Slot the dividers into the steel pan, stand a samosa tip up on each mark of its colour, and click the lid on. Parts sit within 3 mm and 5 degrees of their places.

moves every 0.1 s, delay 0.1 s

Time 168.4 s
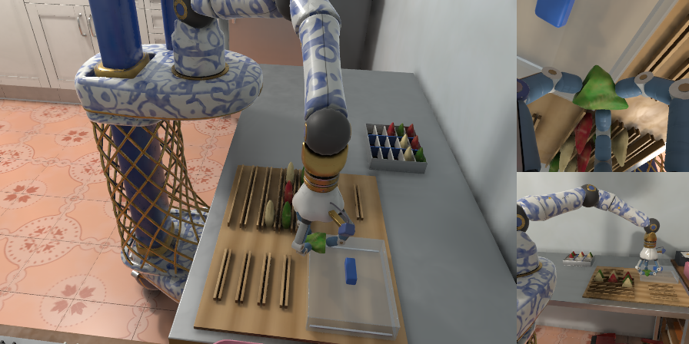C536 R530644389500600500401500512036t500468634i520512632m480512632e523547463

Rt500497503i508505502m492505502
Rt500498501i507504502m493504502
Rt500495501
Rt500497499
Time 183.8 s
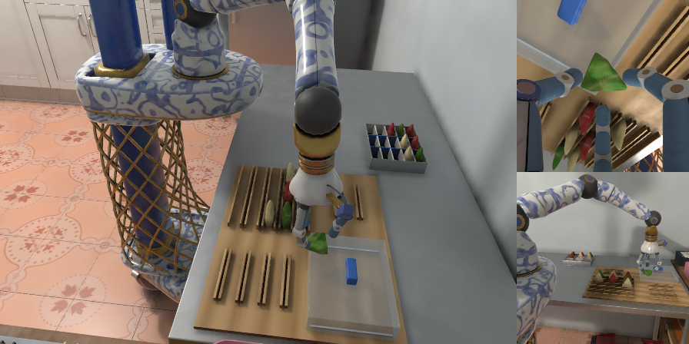C536 R529634388511599497401511510050t500467647i528516647m472516647e519536464

R487500501494496482500t500506500i492496500m505497500
R487501501494496482500t500506500i495497500
R487501502495496482500t500506500i495497500m505497500e470489486
R488502502495496482500t500506500i496497500m505497500
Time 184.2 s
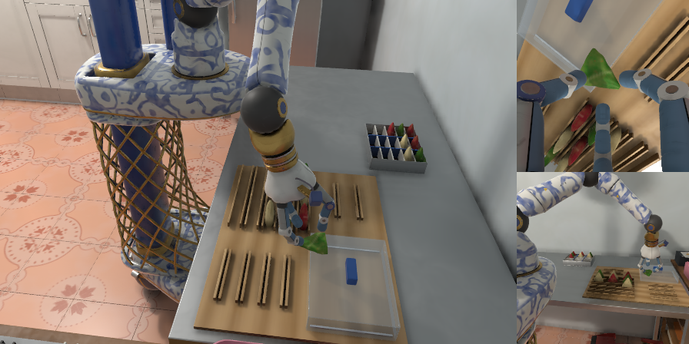C536 R525634389537593490407537502040t500472647i523514647m475514647e508526460

R488502501495496482500t500503499i497498499m503499499
R487501501495495482500t500505498i494496498m506497498
R487502501495495482500t500501500i499500500m502499500
R488502501495496481500
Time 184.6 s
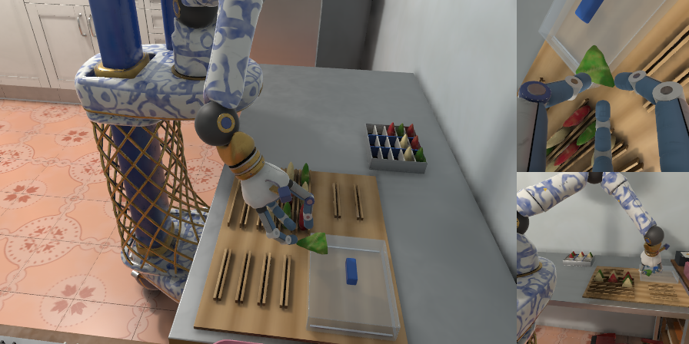C536 R521634390560579486420559494030t500477646i520511646m480512646e495525453

R488502501495496481500
R488503501494496482500
R489503501494495482500
R490503502495495481500
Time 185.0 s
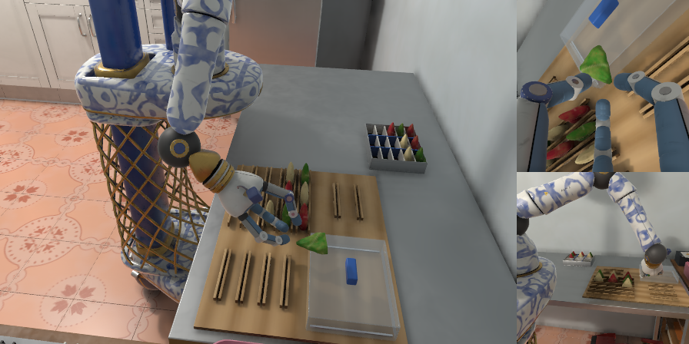C536 R517634390579559484439577484029t500478647i519511647m481511647e482531446

R490505501495496481500
R492508501495496482500
R498513500496497486500
R505518500497498490500
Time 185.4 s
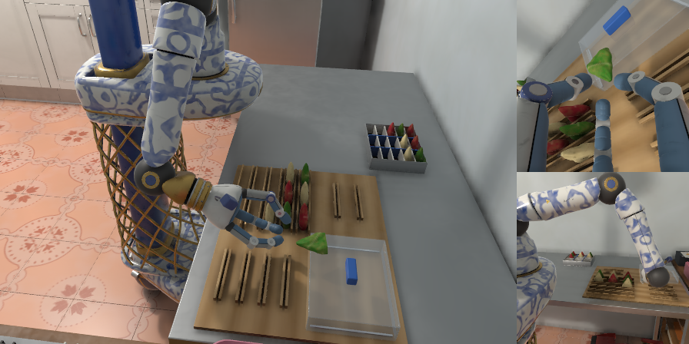C536 R513635390593535486462589474029t500478647i519511647m481511647e470544439

R509518499498499494500
R509515499
R505508500500500500500
hold
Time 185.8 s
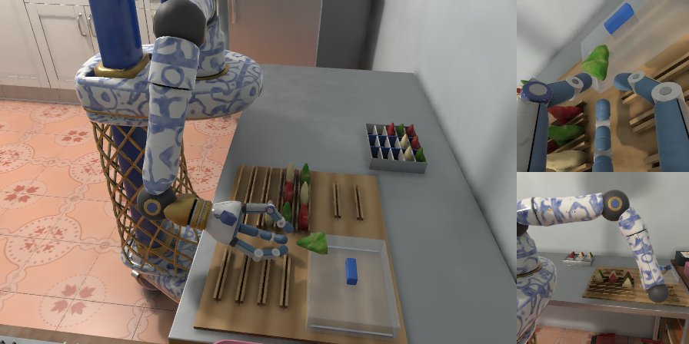C536 R516642390596525487472591471029t500478647i519512647m481511647e468555437

hold
R500500500
R501500499500499500500
R505500497501497500500
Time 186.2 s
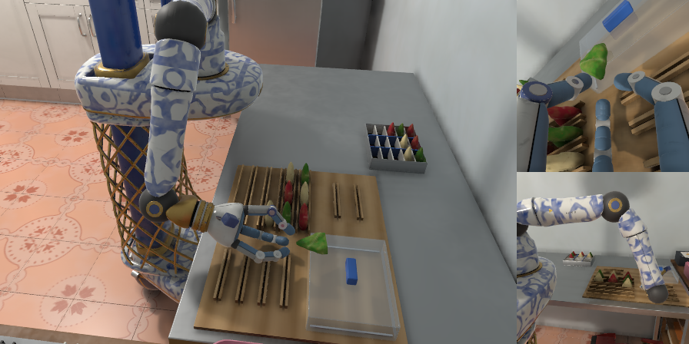C536 R516643390596526487472591471029t500478647i519512647m481511647e468556437

R510499496503494500500
R514498495503493500500
R516498496503493500500
R515497497
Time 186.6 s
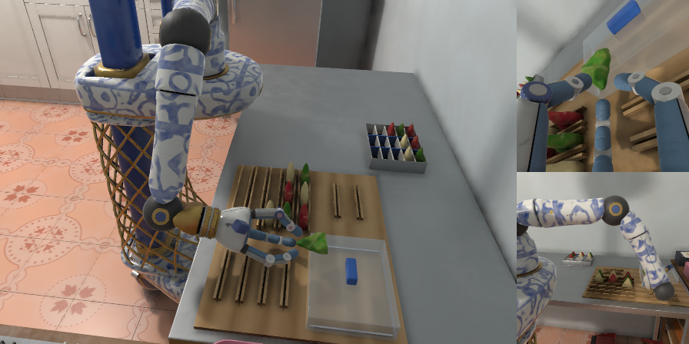C536 R521642388597526496474592472029t500478647i519512647m481511647e470559436

R512494499
R508493500
R505493500
R503496499
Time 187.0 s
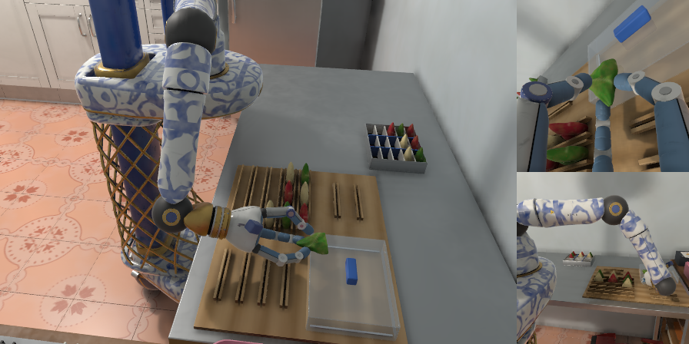C536 R525640388597526499475593472029t500478647i519512647m481511647e472559436

hold
hold
Rt500504500i498498500m503498500
Rt500506500i496497500m504497500
Rm505497500
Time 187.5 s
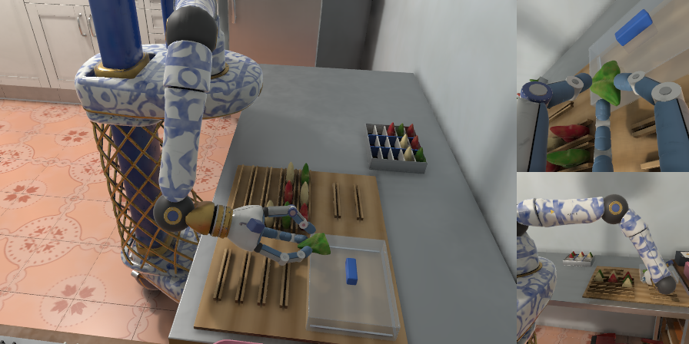C536 R526640388597526499475593472028t500478647i519511647m481511647e472558437

Rt500506500i496498500m505497500
Rt500506500i499500500m505497500
Rt500506500m500500499
Rt500506500i501501500
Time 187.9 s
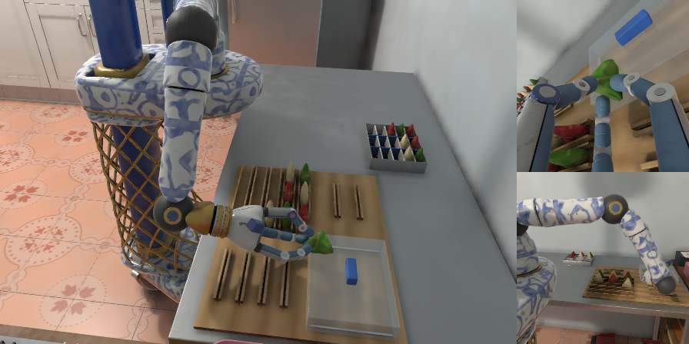C536 R526640388597526499475593472016t500486647i516509647m486508647e472558437

Rt500506500
Rt500506500m499501500
Rt500502499i496498499m503499500
Rt500503497i493496497m506497498
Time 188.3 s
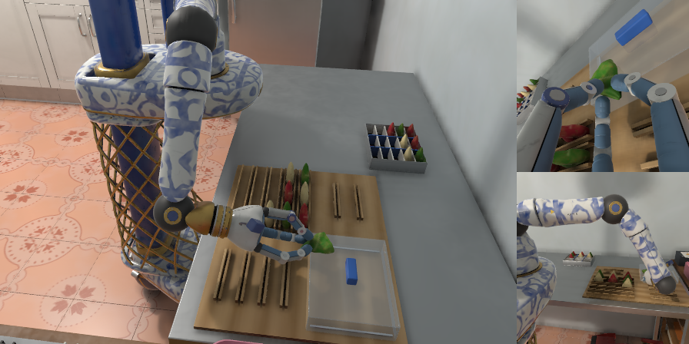C536 R526640388597526499475593472013t500493647i517509647m485509646e472558437

Rt500502500i495497500m503498500
Ri501501500m504498500
Ri503502501
Rm503498500
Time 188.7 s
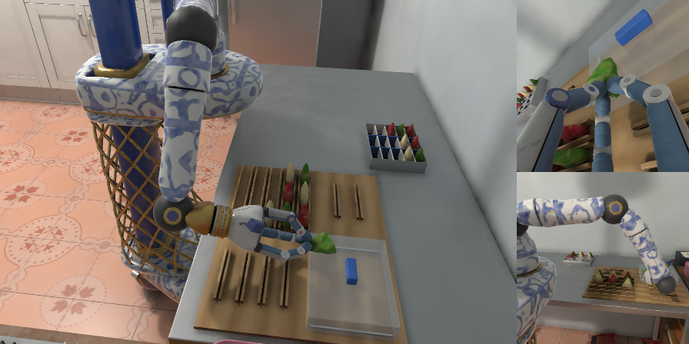C536 R526640388597526499475593472005t500496646i512507646m488507646e472558437

Rm504498500
Rm504497500
Rm505497500
Rm505497499
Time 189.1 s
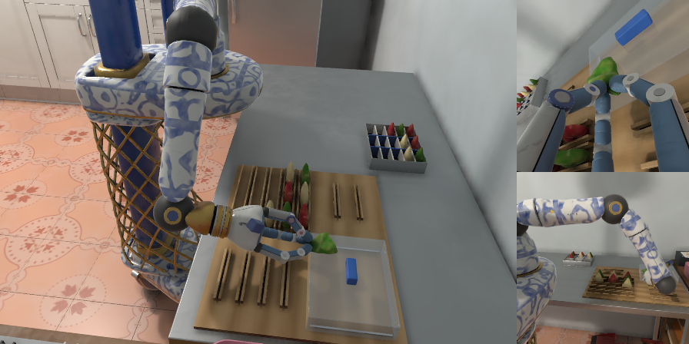C536 R526640388597526499475593472005t500496647i515509646m491505647e472558437

Rt500503498i497499499m504498497
Rt500504497i495497498m506497496
R500498501
R498493501500500501500t500495500i502501500m499500499e505493501
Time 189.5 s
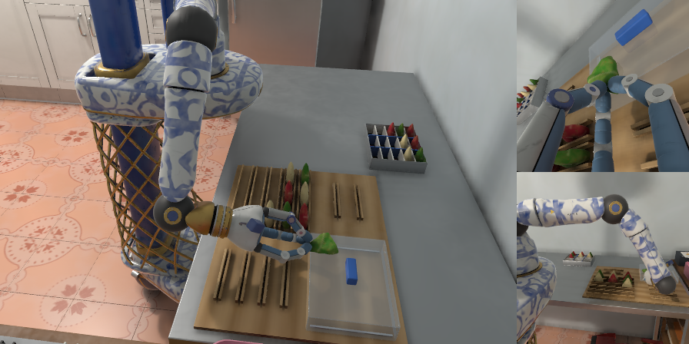C536 R526640388597526499475593472002t500496646i512507645m492505647e472558437

R497487500500500504500t500484501i512507501m487507500e507483503
R499487500500500510500t500474502i517510502m480511500
R503489500500500515500t500475500i515509501m481511500
R505492500500499518500m487507500
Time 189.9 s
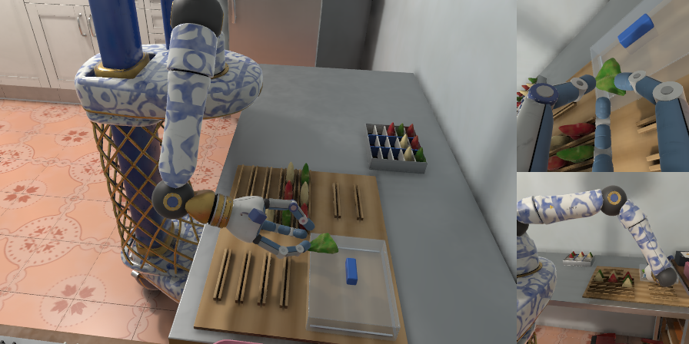C536 R525636388594535498466590472032t500478648i523513646m480512647e475551438

R506494500500499519500
R506495500500500519500
R507495500500500519500
R507496500500500518500
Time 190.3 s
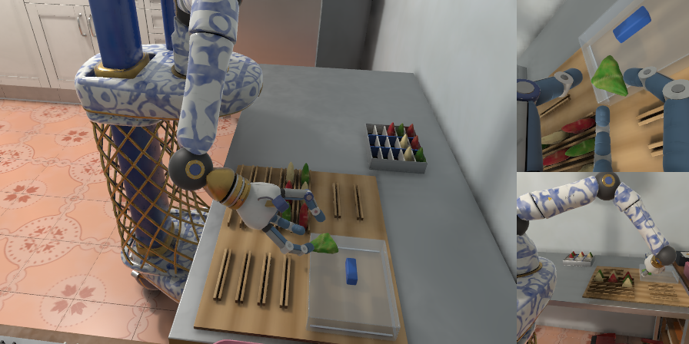C536 R527634388581559499443578472051t500466647i529517647m471517647e485539443

R507496499500500518500
R507496500500500519500
R507496501500500519500
R508495500500500519500
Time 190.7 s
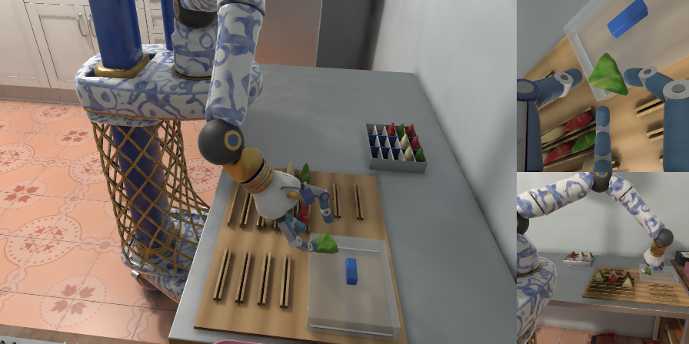C536 R529633388563578500425560472051t500466647i529517647m471517647e495532449

R507496500500500518500
R508496500500500518500
R508497500500500519500
R508497500500500519500
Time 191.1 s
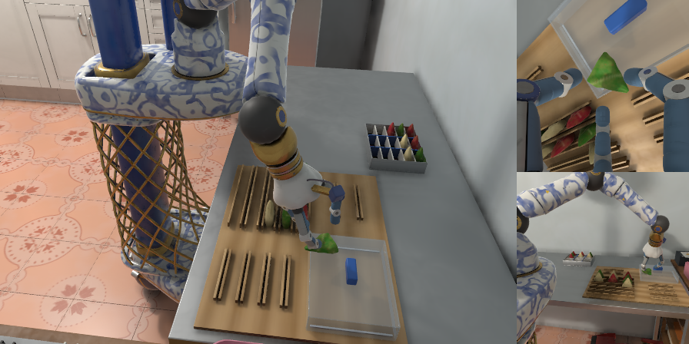C536 R531632388540592500412538472051t500466647i529517647m471517647e506531456

R507497501499500518500
R507497501499500518500
R507498501500500518500
R507498500500500516500
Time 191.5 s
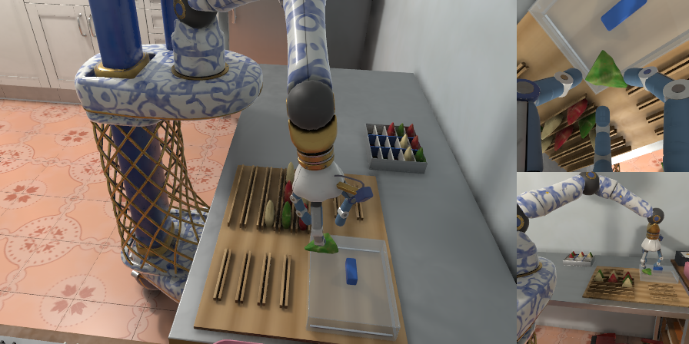C536 R534631388514599499405514472051t500466647i529517647m471517647e516535462

R505498500500500512500
R503499500500500507500
R501500500
hold
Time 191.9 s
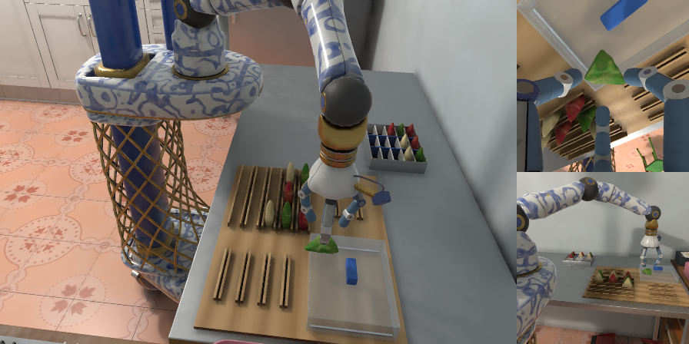C536 R535630388499600500404499472051t500466647i529517647m471517647e521541464

hold
R500505500500500499500
R500512499
R500517499
